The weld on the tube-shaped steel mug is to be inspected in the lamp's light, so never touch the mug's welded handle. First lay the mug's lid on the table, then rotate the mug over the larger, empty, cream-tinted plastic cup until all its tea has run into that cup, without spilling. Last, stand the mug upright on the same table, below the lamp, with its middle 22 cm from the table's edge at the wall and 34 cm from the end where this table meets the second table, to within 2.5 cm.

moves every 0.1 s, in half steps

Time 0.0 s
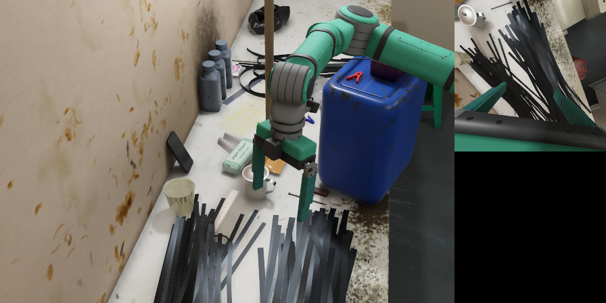C539 R516705457492599489564496423128e567652549

hold
R491494491496502499500
R478488476488504499500
R461480462481506496500
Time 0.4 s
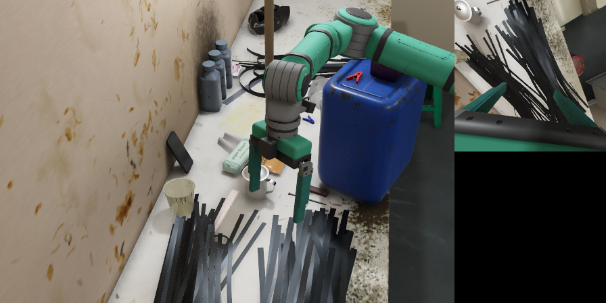C539 R513704453493598483562491422128e566653548

R449472451475510494500
R441466442468512494500
R434464437465512494500
R433462436465512494500
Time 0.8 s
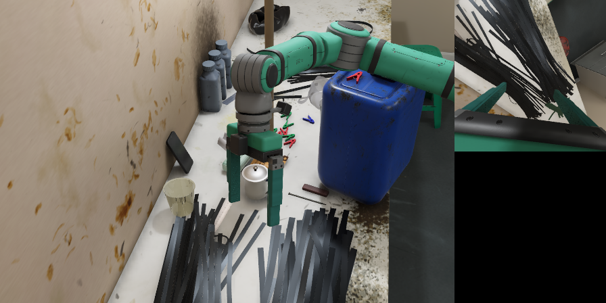C539 R500696440496592461554469422128e562658542

R431464435465512494500
R428464435463512493500
R430466437463514493500
R430466439465514494500
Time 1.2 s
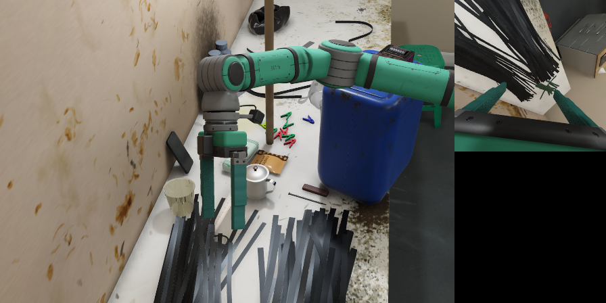C539 R485688427497579438544446429128e556664532

R430468439465514494500
R429472441465514494500
R430476444465514494500
R432478448465516494500
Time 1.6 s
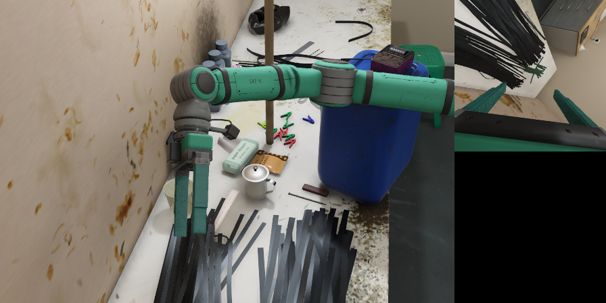C539 R470683414495561421534427441128e552671520

R435480453465516494500
R438484460464516496500
R440488464464516496500
R442492470465516494500
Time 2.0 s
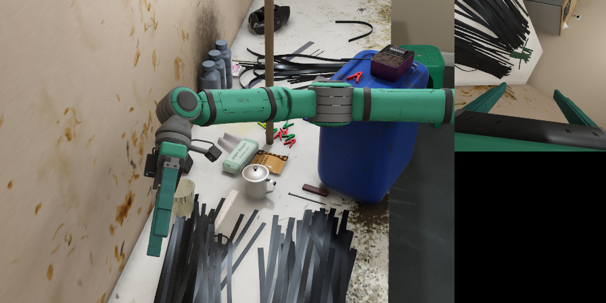C539 R457679405488539409524412460128e550679511

R446496476465516494500
R449500482464516496500
R451502489464518496500
R456504495466518495500
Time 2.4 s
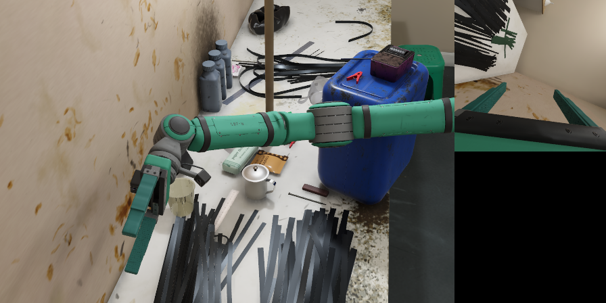C539 R446680402478515404516403482128e550690505

R459508502466520495500
R462510507466520495500
R463512513466520495500
R467512518466520495500
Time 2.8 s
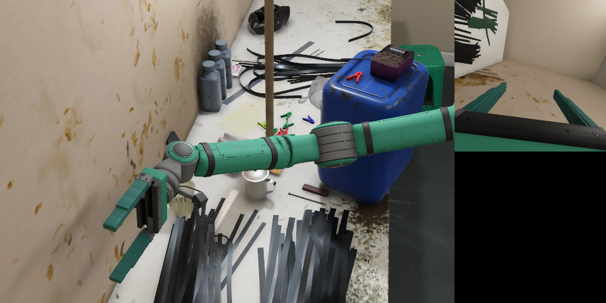C539 R438682404464492407511401504128e552703503

R469514522468520494500
R469514529468522494500
R470516530468522494500
R474518533469524495500
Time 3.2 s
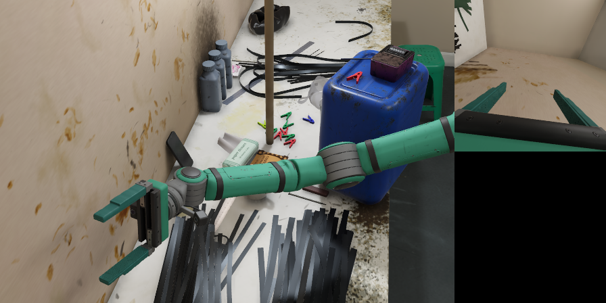C539 R431685410449474418508404526128e557717500

R474520536470524493500
R475520538470524490500
R473520540470524490500
R475520544470524490500
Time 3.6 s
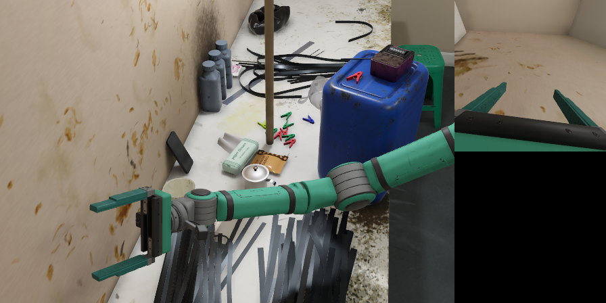C539 R426690418434462435508411545128e563730494

R478522544471524489500
R485516534479518492500
R494506515490510497500
hold
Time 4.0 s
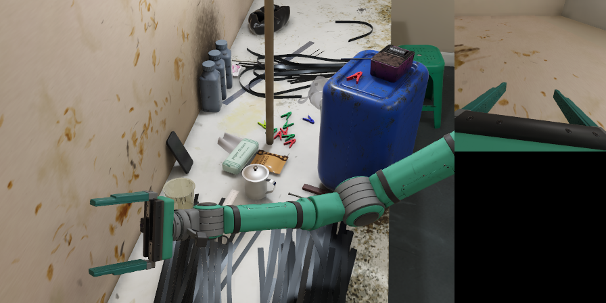C539 R423693424426458448509417554128e568737488

hold
hold
hold
R492508521489510495500
R485518544478518489500
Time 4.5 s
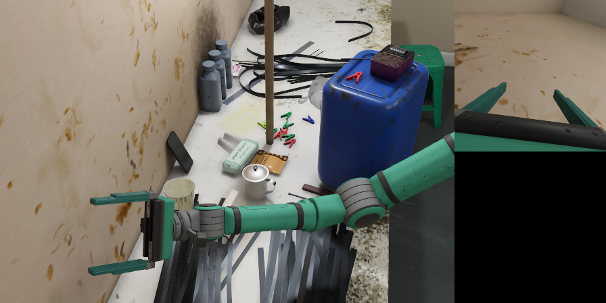C539 R422693426424457451509418557128e569738486

R487524552475522487500
R489522559473524486500
R492524559473524486500
R495524558475524487500
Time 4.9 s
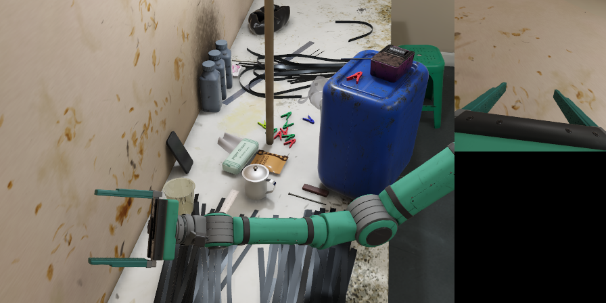C539 R420698438413459472511429570128e575744476

R498524558478522486500
R502524558478520486500
R505522561479520487500
R508522558479520487500
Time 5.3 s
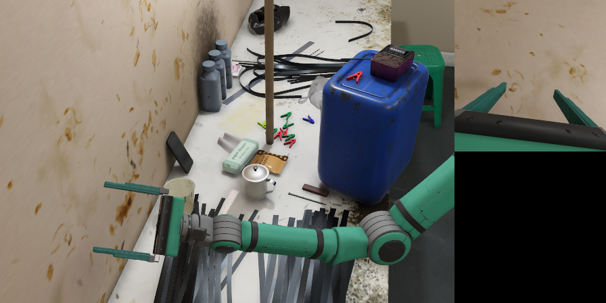C539 R420703450407465491515439578128e581747465

R511520560478520486500
R514522562478520486494
R518522567479520485500
R521524570477522484495
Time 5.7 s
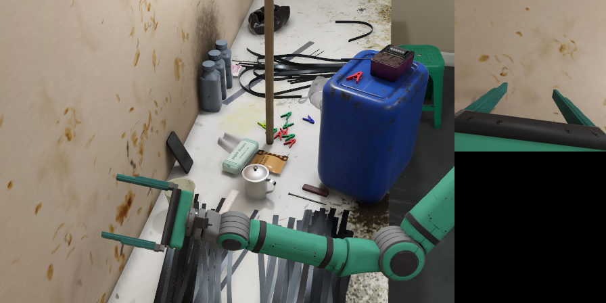C539 R422708464404475509521450584122e586747454

R529524576475524484500
R535528578476524482494
R542528582474524481500
R547528581474524481494e514470441
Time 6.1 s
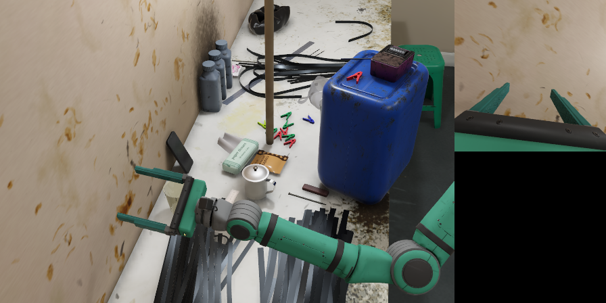C539 R430714480404491528529463588111e590743440

R555530580474524481500e512470447
R560530581473524480494
R567530578473524480500
R573530580475524480494
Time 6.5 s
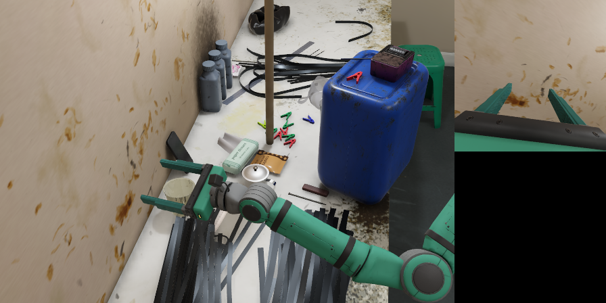C539 R442721498410511543539475589099e592739431

R575532580475524480500
R579534578473524480494e496462468
R583534576474522481500e494462471
R586534572476522482494
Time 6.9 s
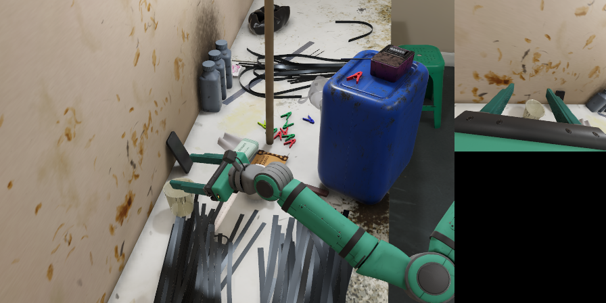C539 R459729514421532552550485585087e593733425

R588534569476520482500
R591536566476520482495
R592536564477520484500e483470493
R591536562477518484494e481470496
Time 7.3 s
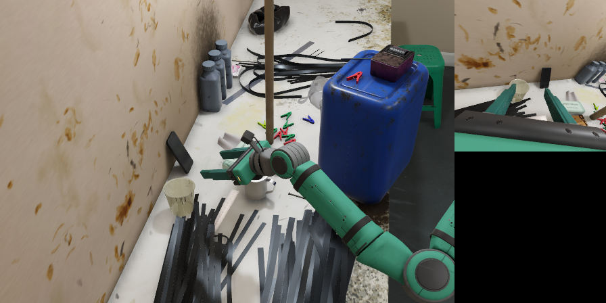C539 R478737529433550555560492580076e591729423

R590536560479518485500e479474502
R588536556479516487494e476478505
R579532548481514489500
R568528542484514488494
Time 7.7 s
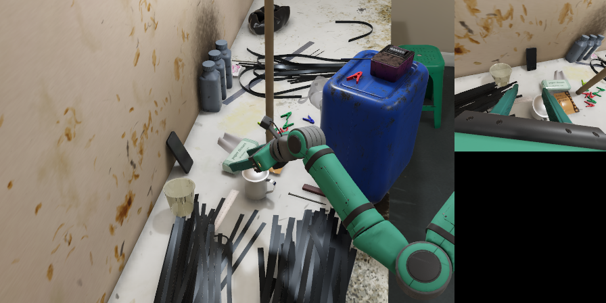C539 R497744541444564553568498574064e587725424

R557524534487510491500
R547518527490508493494
R535514520492506494500
R523510512495504496500
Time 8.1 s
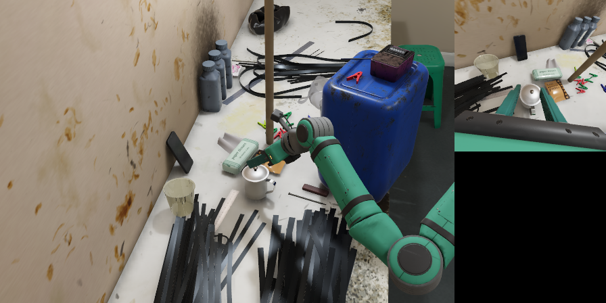C539 R507749547451571551572500569052e584723427

R512504507
R503500502498502499500
R500500500
hold
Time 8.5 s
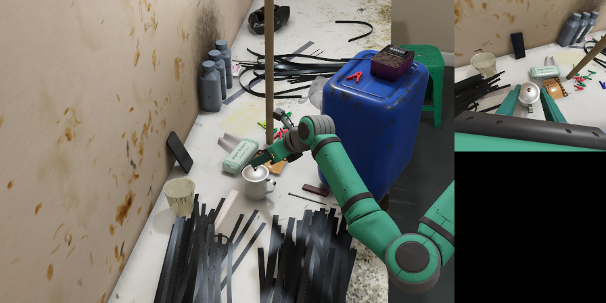C539 R509750547453572550573500568052e583723427

R499502502500500500489
R492516507
R485532511500500500485
R479540515e497514515
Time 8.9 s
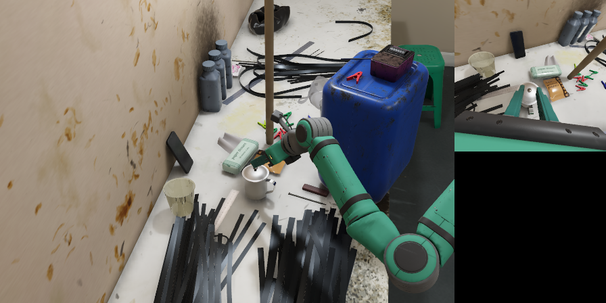C539 R507753549453572551573500568032e583724428

R479540515e495512516
R485532514e497512515
R490522510
R494510505
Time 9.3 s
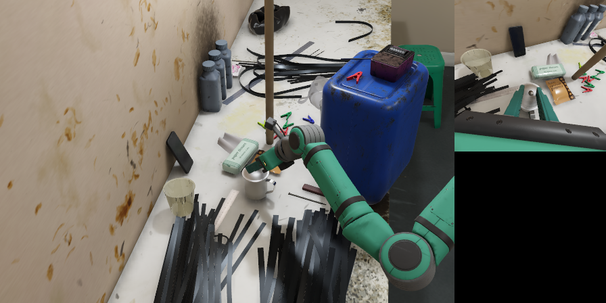C539 R504760552453572551573500568032e582727432

R499502502
hold
R500500500500500500468
hold
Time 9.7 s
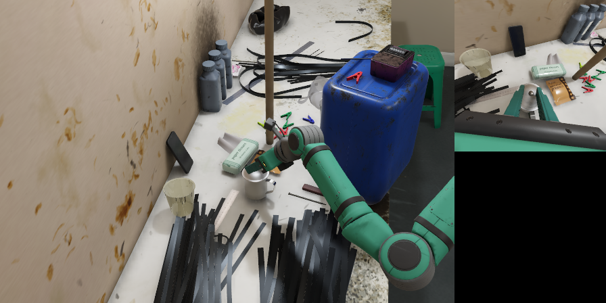C539 R503760552453572551573500568018e582727432

R500500500
hold
hold
hold
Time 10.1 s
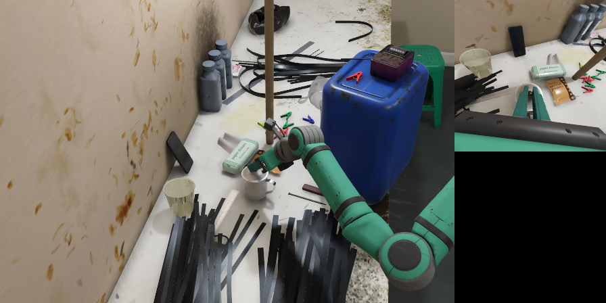C539 R503760552453572551573500568011e582727432

R494482501
R486466505
R463462513500498497500
R437468521e455462531
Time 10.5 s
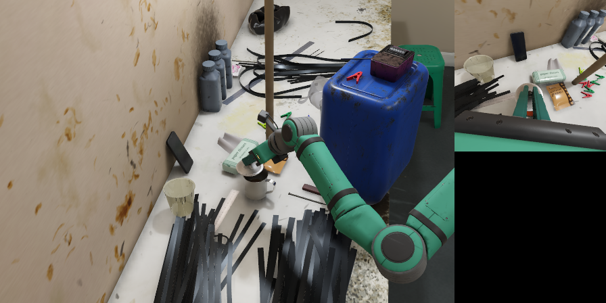C539 R498754554453573550573499569011e578723434

R414482529500500500500e451462543
R404500534e454472553
R401518534e459484559
R405532532e467492562
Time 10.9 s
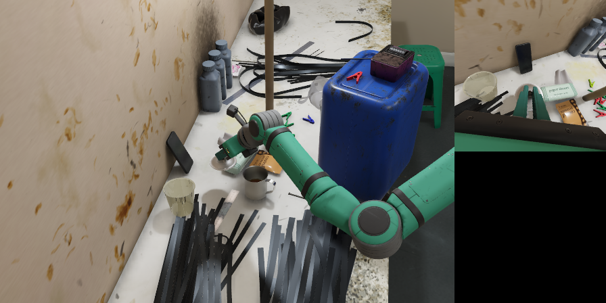C539 R477755561454573550573499568011e567716445

R420550526e476506557
R439564520e487516548
R462564512e497524535
R478560506e504524522
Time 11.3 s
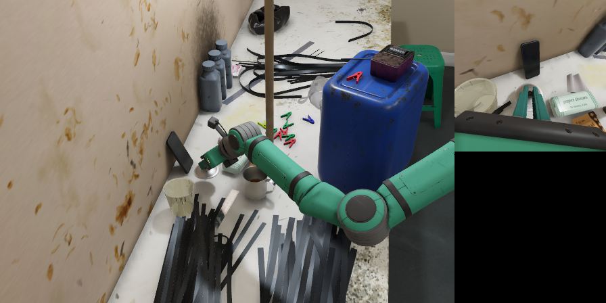C539 R465768564453573550573499569011e563718456

R490550503e506522512
R498536503
R500518503
hold
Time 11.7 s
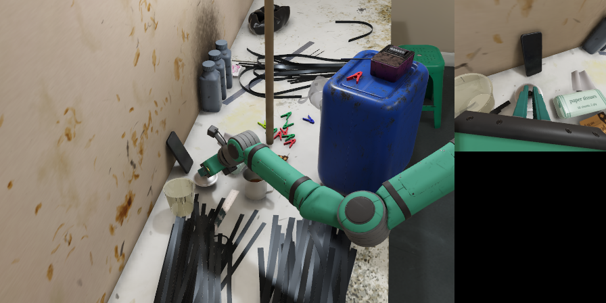C539 R465774565453573550573500569011e564721458

hold
R500500497
R500502497
R501512498
R502524501
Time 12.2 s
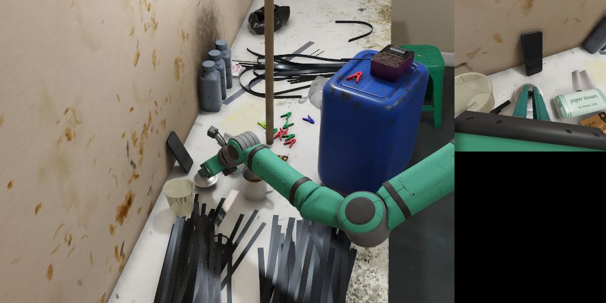C539 R465776564453573550573500569011e564722458

R500524500502502501500
R500518500502502501523
R500510497
hold
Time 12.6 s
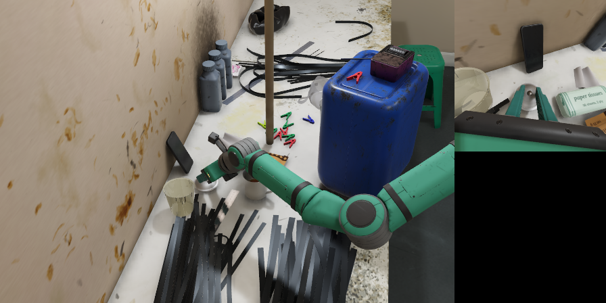C539 R465780565453572551573500568034e566725459

hold
hold
hold
R504480501497498500500
R510460497497498500515
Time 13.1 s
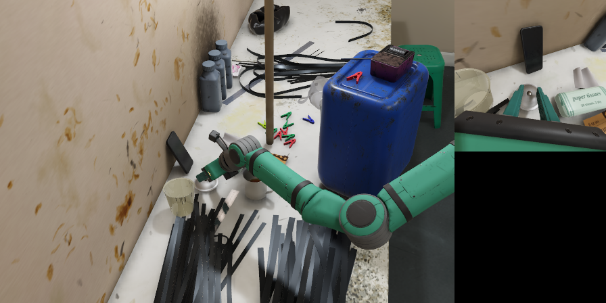C539 R465777565452572550573500569034e566724458

R521442491498496499500e497476473
R533434485498494499524e502476464
R557436480498490499500e510488455
R576448474498486496517e520498453
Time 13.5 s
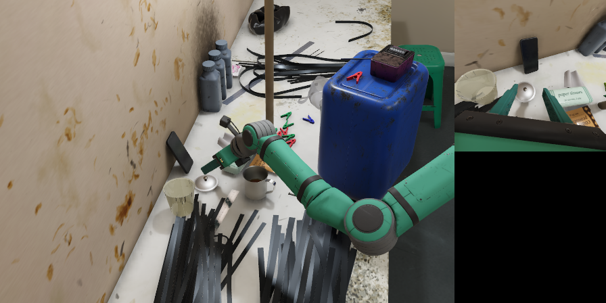C539 R475764561450573546568501573081e567720451

R588462470496484495500
R591476470496484495516
R587486472496486495500
R577490472496488495510e522510474
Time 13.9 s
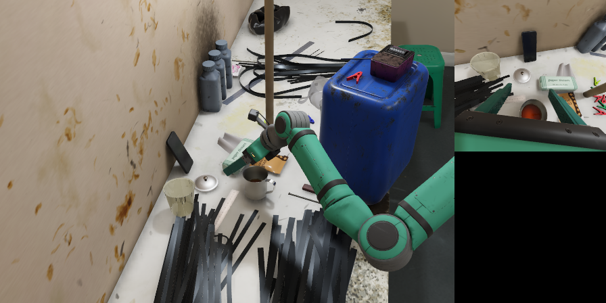C539 R494758554447576539559500580110e573724442

R564492477498490496500e516504477
R551496480498492496500
R538500485498494496500
R525500489
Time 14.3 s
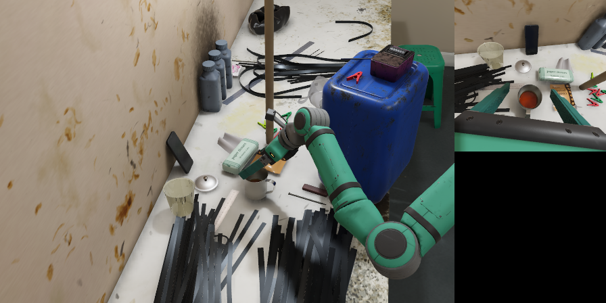C539 R504757551447577535555500584110e576726438

R514500495498498499500
hold
hold
R502498501
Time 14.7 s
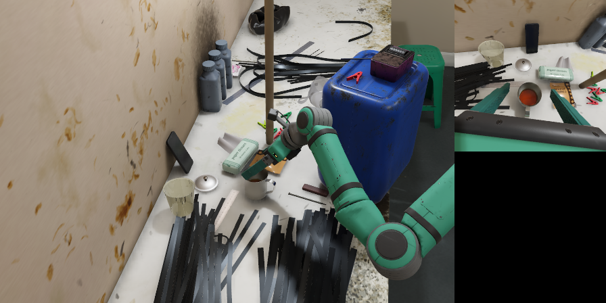C539 R506757550447577534554500584110e577726438

R500498500
hold
R495500496
R494500495
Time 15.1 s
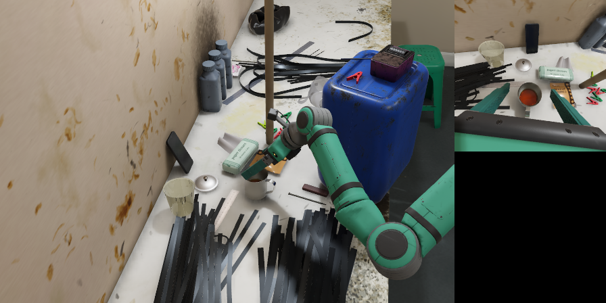C539 R505757550447577534554500584110e577726438

R495500496
hold
hold
R499520504500502500496
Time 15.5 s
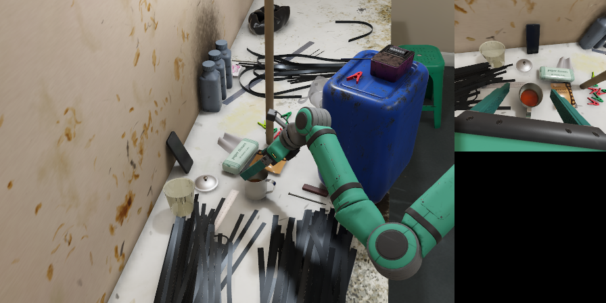C539 R504757550447577534554500584110e577726438

R497542508500502500491
R497552508e514524505
R498552506e515522503
R498542503e513520502
